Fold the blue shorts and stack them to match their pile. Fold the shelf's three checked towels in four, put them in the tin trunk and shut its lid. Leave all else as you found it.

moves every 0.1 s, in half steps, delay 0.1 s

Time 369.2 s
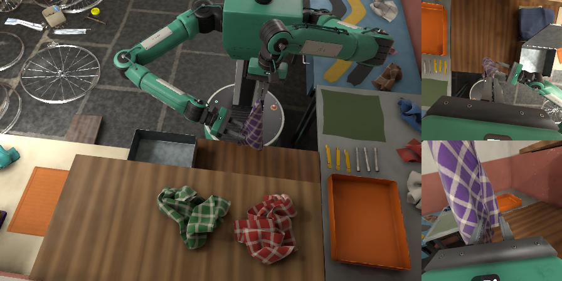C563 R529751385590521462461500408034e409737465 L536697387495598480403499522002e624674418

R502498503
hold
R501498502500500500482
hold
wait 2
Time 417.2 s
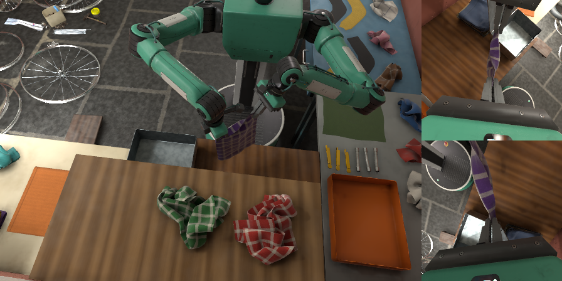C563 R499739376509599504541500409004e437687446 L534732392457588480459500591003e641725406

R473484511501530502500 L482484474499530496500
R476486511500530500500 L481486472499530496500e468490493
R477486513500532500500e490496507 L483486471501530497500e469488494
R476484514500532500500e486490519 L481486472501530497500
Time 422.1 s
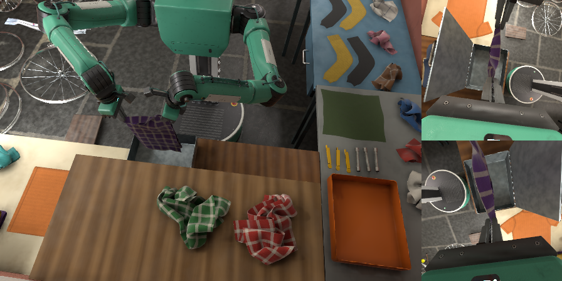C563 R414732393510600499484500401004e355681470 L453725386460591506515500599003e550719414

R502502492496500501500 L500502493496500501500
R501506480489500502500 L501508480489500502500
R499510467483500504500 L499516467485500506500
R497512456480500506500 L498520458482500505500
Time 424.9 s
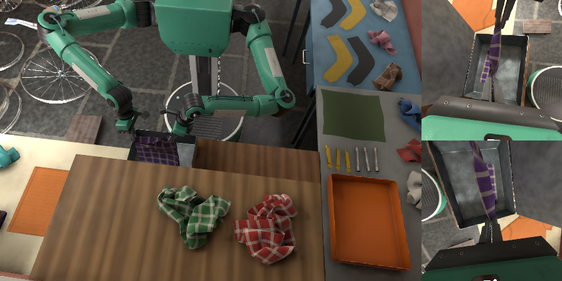C563 R414770393504597475485476404004e349693470 L454766388453587485515524596003e565745418

R508526540507500500500 L508526543508500497500e511510505
R507530539508502497500 L507530542509500499500
R505532540508500497500 L505534540509500499500
R505534540509500499500 L507534539507502500500
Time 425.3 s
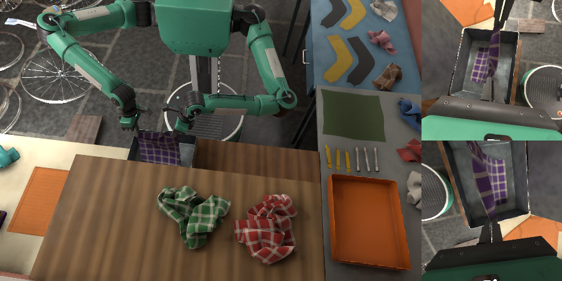C563 R416777401505598480485481403004e347695471 L455773397454588490515519597003e568748419

R506534537507500500500 L506534537507502500500
R506536534507500500500 L508534536509500499500
R506534527509500499500 L506534530509500499500
R505532521509500499500 L503532522508500497500
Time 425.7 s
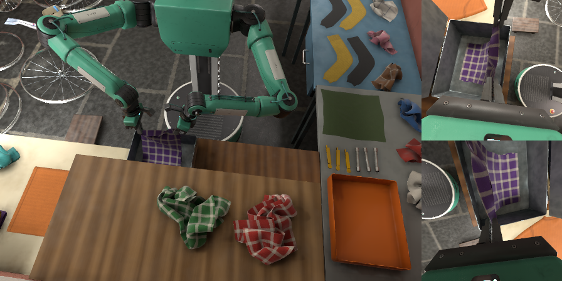C563 R417784409505599486485487402004e346698471 L457780404455589495515513598003e570753421

R504526517506500498500 L503524515506500498500
R502518513504500499500 L502516511504500499500
L503508508
hold
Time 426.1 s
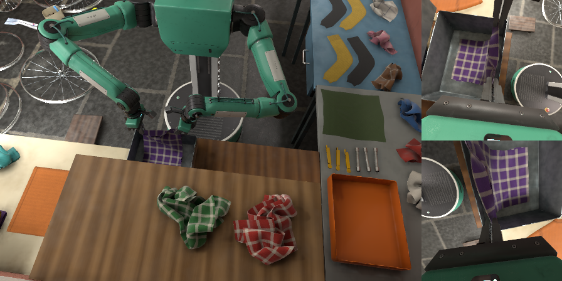C563 R418790412506599490485491402004e346701470 L457785407456590499515509598003e570756422

hold
hold
R501502494e509496492 L500500493
R501506487501500502500 L500504483499500498500
R501508477 L500508471498500497500
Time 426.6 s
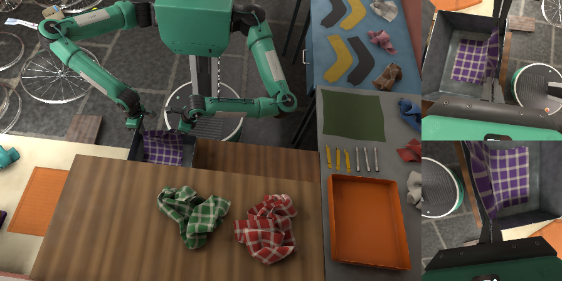C563 R417790411506599490485491402004e346701469 L457786407456590499515509598003e570756422

R501510470501502502500 L499510462497500495500
R500514468504502502500 L499512460495498496500
R500516471 L499516460494498495500
R501516473503500501500 L500518461494500495500
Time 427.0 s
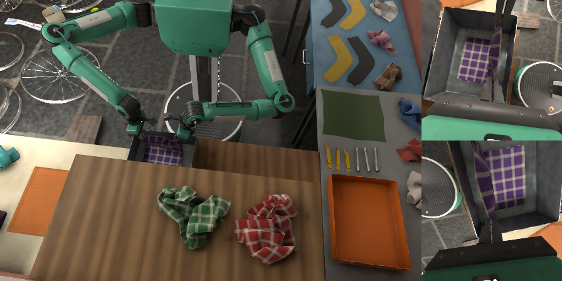C563 R417793405504600493484493401004e350702465 L456788399459591497515510598003e568756421

R501516473 L499518462492500496500
R500516471501500502500 L499520462491498494500
R502516472502500503500 L500522464491498494500
R501518473504500502500 L500522464492498496500
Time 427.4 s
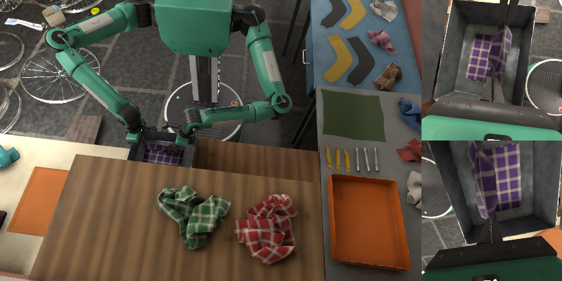C563 R417797399504600494484495401004e353705461 L456793390462592492515515598003e565755420

R500520476 L499526467492498496500
R499522477501500502500 L499528467491500497500
R499522477501500502500 L497528468491500497500e486500497
R500524476 L499528467489498495500
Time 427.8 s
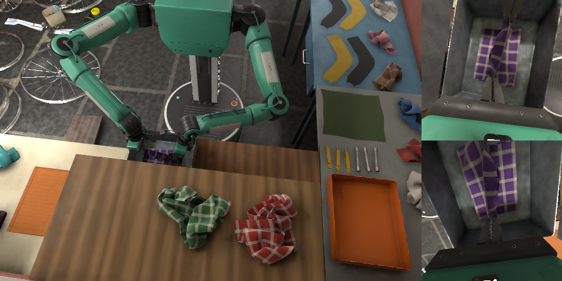C563 R417801393503600497485497401004e357709456 L455799382465593486515520597003e562756420

R499524477501500502500 L499526470491498497500
R498526479 L498530472489498498500
R499526484499500503500 L498534475490498500500
R498524487 L498532479492500498500
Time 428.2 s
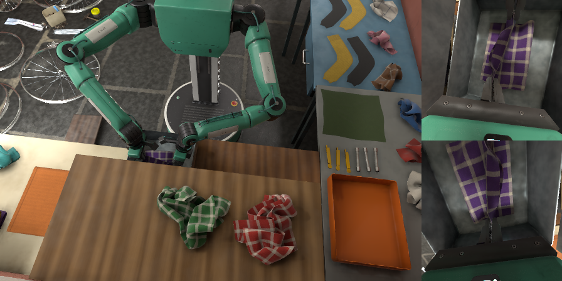C563 R416807387502600498485498401003e361713453 L455805375468592479515527595003e559757420

R499522488 L499526484493500500500
R499516491501500502500e517508489 L499518488493500500500
R499510496 L500512493
R501504497 L501506497
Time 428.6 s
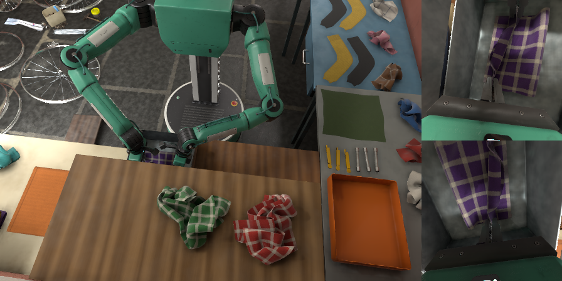C563 R416812384501600498485498401004e363716451 L454812371468591474515532594003e558760421

hold
hold
L501496502
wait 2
R501498502500500500519 L501498502500500500517
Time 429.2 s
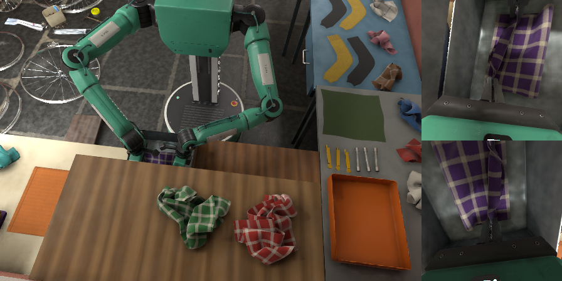C563 R416813384500600498485498401004e364716450 L454813371468591474515532594003e557760421

R500498500 L501496502
hold
hold
R501496502500500500518
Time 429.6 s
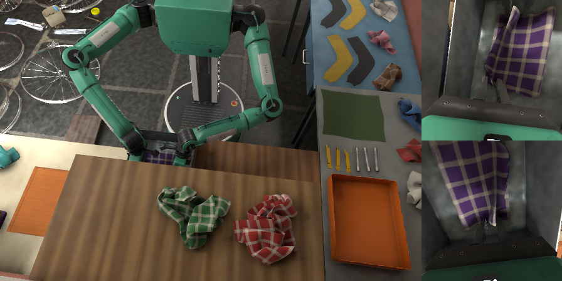C563 R416813384500600498485498401023e364716450 L454812371468591474515532594020e557760421

L500496500
R500496500 L502494499
R500496500 L502494499
R502490499 L502490499
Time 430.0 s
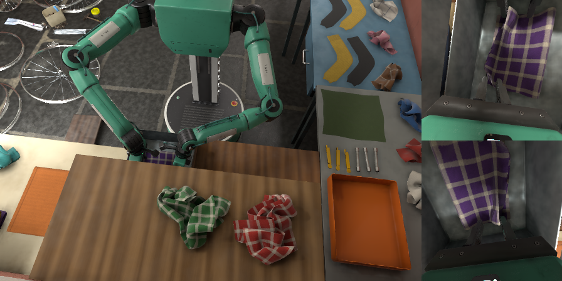C563 R416813383500600498485499401041e364716450 L454812370468591474515532594020e557760420

R502478499 L500480500
R499462498 L500466500
R499446498 L502452499
R501438502 L505442504501500502506
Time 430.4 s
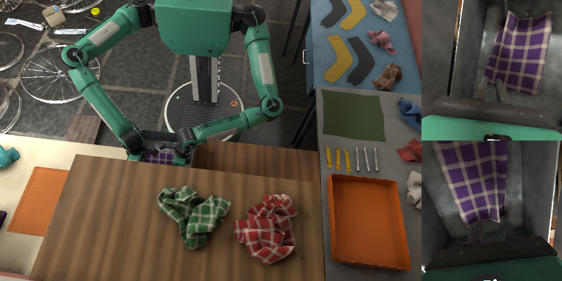C563 R416809383500600498485499401041e364714450 L454808370468591474515532594020e557758420

R504440509 L511442512508502504500
R507440514 L514442520513502508505
R507442517 L515440521514502510500
R507442517 L516442523514504510503e521480498
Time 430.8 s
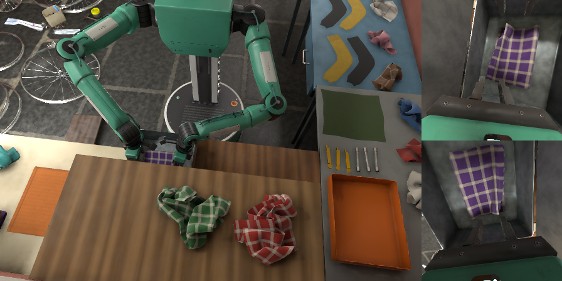C563 R416796384500600498485498401041e362708453 L455796372465591479515528595031e560754419

R505442518 L515442526516504509500
R507442522500500500496e498468511 L514442527514502507500
R507444524 L513444530513502505500
R507448522 L513448530513502505500
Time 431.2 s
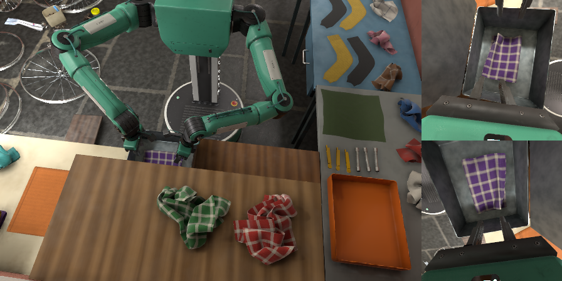C563 R418784387500600498485498401037e360701456 L458784377459591489515518597034e565750419

R506452520 L514454527512500504500
R506462515 L509462523509500503500
R503472512 L507472517507502503500
R501482509500502500497 L505482511
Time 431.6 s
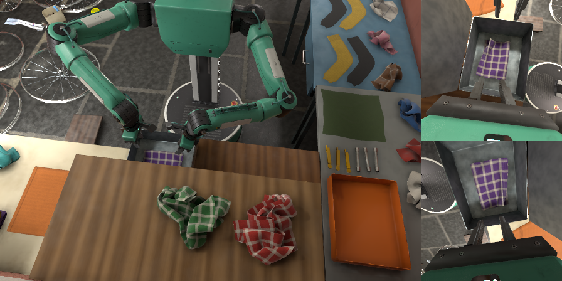C563 R419774391500600498485498401037e359696459 L461774382456590497515511598034e568747419

hold
R502498503500500500500
hold
R501498502
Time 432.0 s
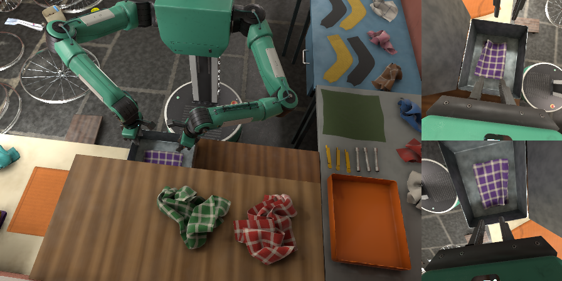C563 R419772392500600498484498401034e358695460 L462772383456590499516509598034e568747419

hold
hold
R499510496496500501496
R498526489492500503487
R498542482489500502500
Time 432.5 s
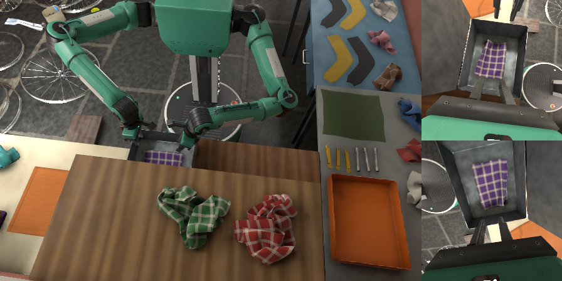C563 R419774391500600496484496401021e358695460 L462772383456590499516509598034e568747419

R497554478485500503492
R496558476482500502500e505522487
R496558476482500502494e509524484
R496556476482500502500e507528486
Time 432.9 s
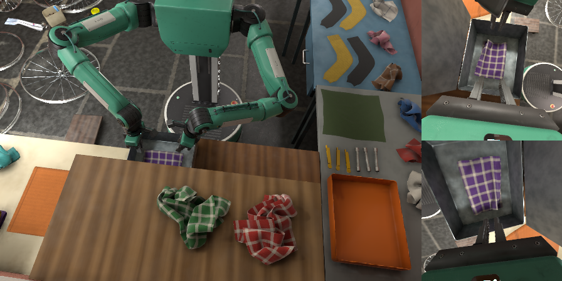C563 R418786386498599486485486402004e359699458 L461772383456590499516509598034e568747419

R496558476482500502495e509530484 L501498502
R497558478487500502500e512530482
R499558481491500501500
R500554486
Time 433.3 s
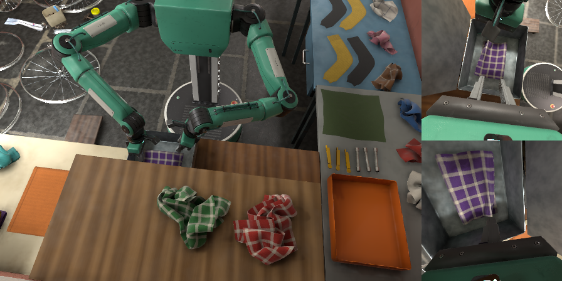C563 R417799381496597475485475404000e360704455 L461772383456590499516509598034e568747419

R498546489
R498532494
R499522496
R502516499
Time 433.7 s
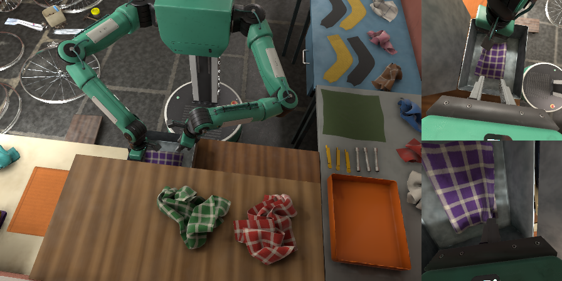C563 R417808378496597474485474405000e362711452 L461772383456590499516509598034e568747419

R501514502
R501512504
R501512504
R501510509
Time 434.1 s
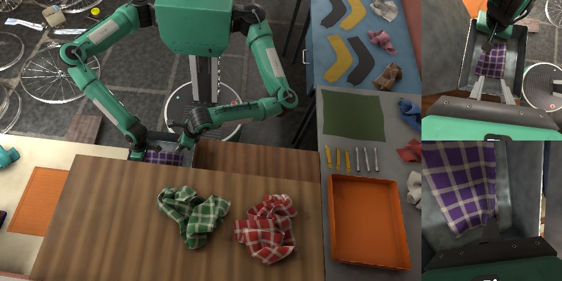C563 R417811378496597474485474405000e363713451 L462772383456590499516509598034e568747419

R501508512
R501508512
R503510508
R501510502
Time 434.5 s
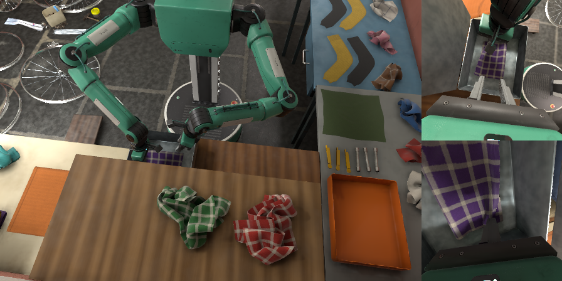C563 R417814380496597474485474405000e362714451 L462772383456590499516509598034e568747419

R499510496
R499508491
R498506489
R498504489
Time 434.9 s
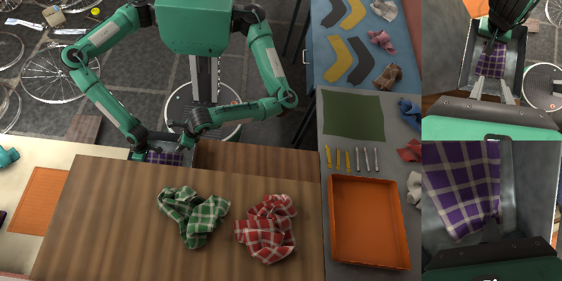C563 R417816379496597474485474405000e363715451 L462772383456590499516509598034e568747419

R499504488
R498502487
R499498488
R501484494
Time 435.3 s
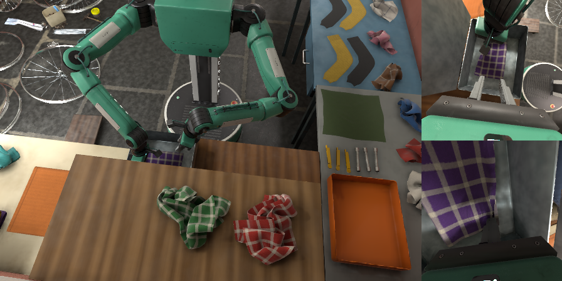C563 R416817376496597475485474405000e364717450 L462772383456590499516509598034e568747419

R500470500e503482501
R499450506500500500500
R502436511502500499500
R504430519504500499500
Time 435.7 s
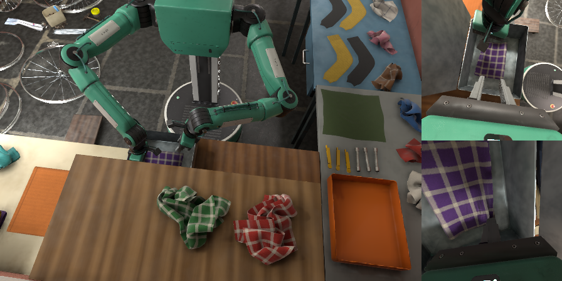C563 R416809376496597475485474405000e364713450 L462772383456590499516509598034e568747419

R502432525509500499500
R504434527511500498500
R505436528511500498500
R504442527509500499500
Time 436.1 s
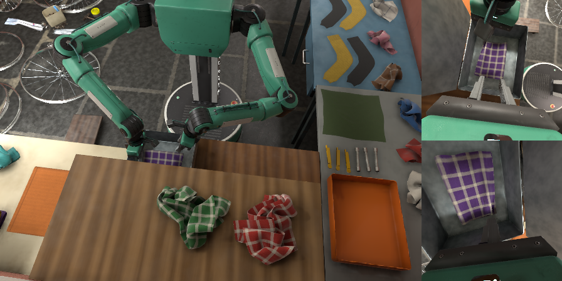C563 R417795380498598480485480403000e361706454 L461772383456590499516509598034e568747419

R503450522507500500500e500474507
R504460517507500500500
R503472512
R500486507
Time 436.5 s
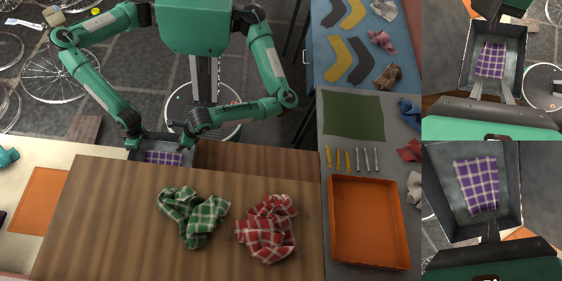C563 R418786384498599486484486402000e360700457 L462772383456590499516509598034e568747419

hold
R501498502
hold
hold
R501494502 L501492502
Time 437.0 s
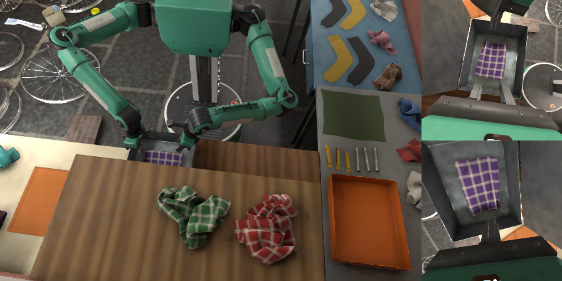C563 R418785385498599486484486402000e359699457 L461772383456590499516509598034e568747419

R501484502e504490495 L499484503e497484499
R499472503e504478495 L499474503e497472499
R499464503e504468495 L502464503e497466499
R499458503e505464497 L502456503e497462499
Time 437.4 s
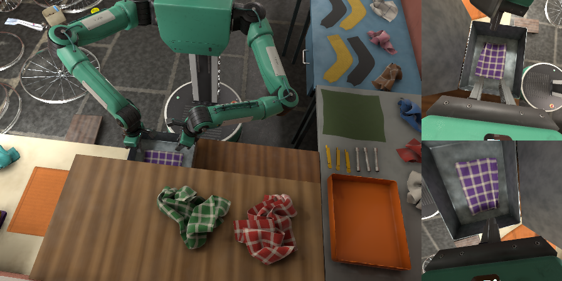C563 R418782385498599486484486402000e359696457 L461769383456590499516509598034e568743419

R501446502e503460498 L501446502e496456498
R501448502e503460498 L501450502e496456498
R501454502e504464495 L501456502e494460499
R501456502e504462495 L501456502e494460499
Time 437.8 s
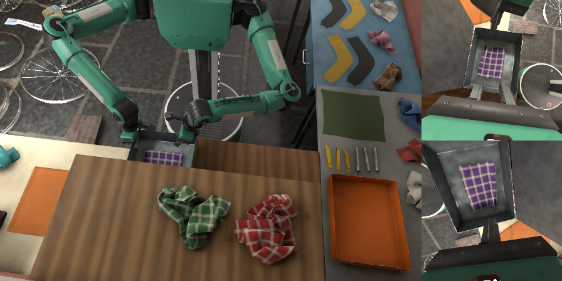C563 R418772385498599486484486402000e359687458 L462759383456590499516509598034e568734419

R499456503e504460495 L499454503e494458499
R499456503e504460495 L499456503e497458499
R499454503e504460495 L501456502e497458499
R501454502e504462495 L501454502e497458499
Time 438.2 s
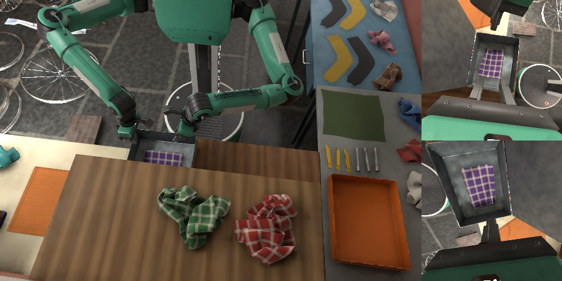C563 R418762385498599486484486402000e359678458 L461750383456590499516509598034e568725419

R501454502e504462495 L501454502e497458499
R502454503e504460495 L499454503e497458499
R501454504e504458495 L501454502e497456499
R499454503e504460495 L502454503e497456499
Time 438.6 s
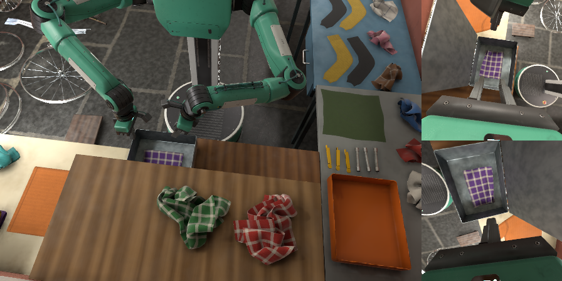C563 R418753385498599486484486402000e359668458 L461740383456590499516509598034e568715419

R501456502e504462495 L502456503e497458499
R501454502e504460495 L499454503e496458498
R501456502e504462495 L499456503e496458498
R501456502e504462495 L501456502e497460499
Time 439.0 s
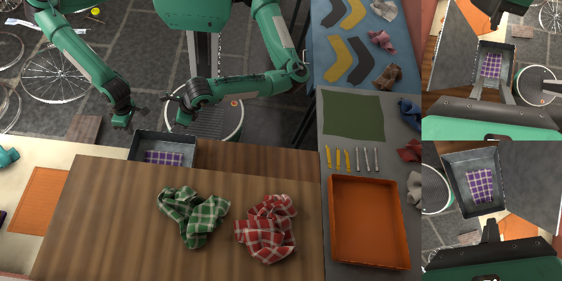C563 R418743385498599486484486402000e359659458 L461731383456590499516509598034e568706419

R499456503e504462495 L501456502e497460499
R499456503e504462495 L501456502e497460499
R502456503e504462495 L501456504e497460499
R502460503e505464494 L501460504e497460499
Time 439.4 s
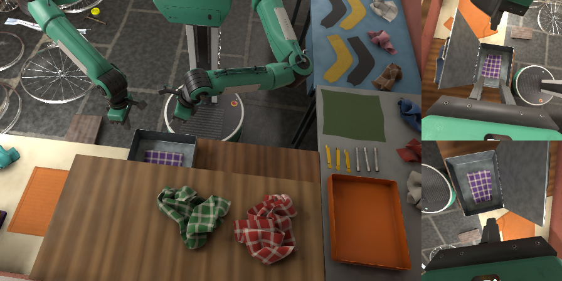C563 R418734385498599486484486402000e359650458 L461722383456590499516509598034e568697419

R501468502e505468494 L501470502e497466499
R499478503e504480492 L501478502e497476499
Re504490495
R501496502
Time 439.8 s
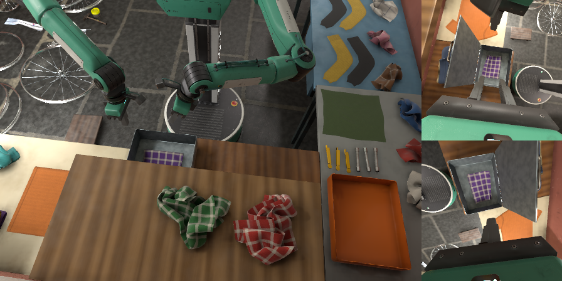C563 R418728385498599486484486402000e359642457 L461715383456590499516509598034e568689419

hold
hold
hold
R503484505503492501510 L509494503502494499500
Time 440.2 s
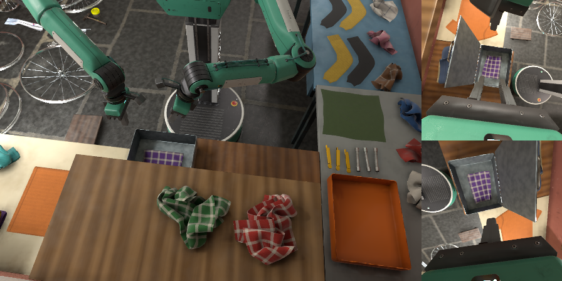C563 R418727385498599486484486402000e360641457 L461715383456590499516509598034e568689419

R507472503503484501509 L519490506503486498500
R511458502504476502500 L528488510503480498500
R512450504507470503503 L537486511505476497500
R517444503507468500500 L541486511505472497500
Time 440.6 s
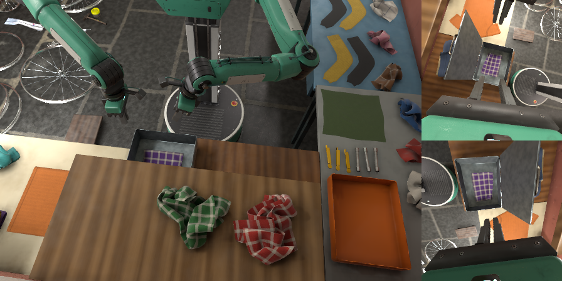C563 R419721385499599488498488401009e360640458 L466713384458590496505507600034e571688420

R515444504506468501505 L541486511504472495500
R514444503507468503500 L540486512505472494500
R512444504507466503506 L540486512507472495500
R512446504506466501500 L540486512505472497500
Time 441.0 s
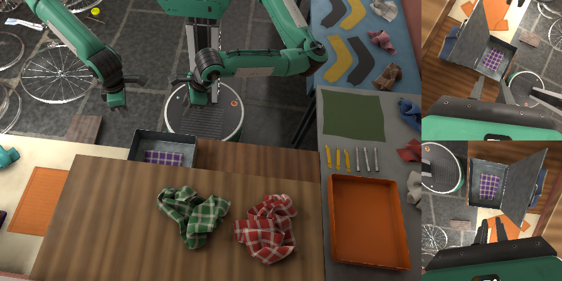C563 R422709385500600494522494403024e362637457 L474711386462592491484503599034e578686421

R514446503506468501505 L540486512505474497500
R514444503508468502500 L541484513505474494500
R514444503507468503503e525482490 L541486513505472494500
R513454498504468502500e525484490 L541486511504472495500
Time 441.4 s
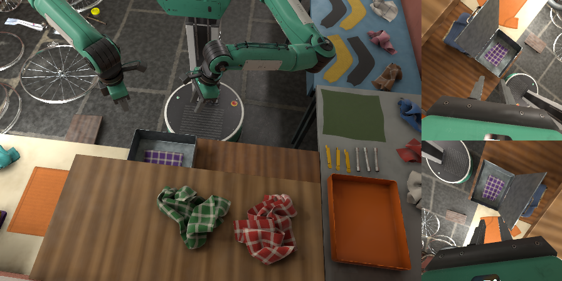C563 R425698385500600499545499411032e364634457 L483708388468594487464501593034e584684424

R514462495503466501503 L540486512505472497500
R514466493502466499500 L541486513507472495500
R515468490500466500503 L540486512507472495500
R515472490498468501500 L538486513505474494500
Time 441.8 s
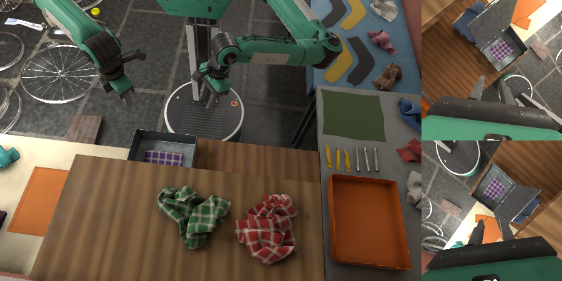C563 R428690383500600501566500425038e368631455 L492706390474595484445499584034e589682426

R516470492498468501503 L539486515504474495500
R514470493500466500500 L541486513504472495500e518484509
R516470492500466500503 L541486513507472495500e518482509
R513470491500466500500 L541486513507472495500
